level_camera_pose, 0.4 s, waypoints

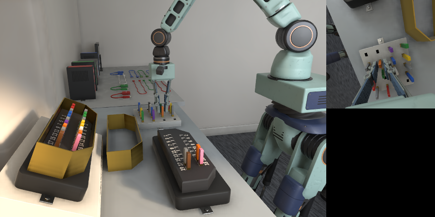R -7 328 1014, 0 100 -1, -98 0 -20, 20. Base. Camera 394, 0 31 95, 100 1 0
R498582503500600499402500480020 B500500500

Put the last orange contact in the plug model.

R498582503500600500402500480000
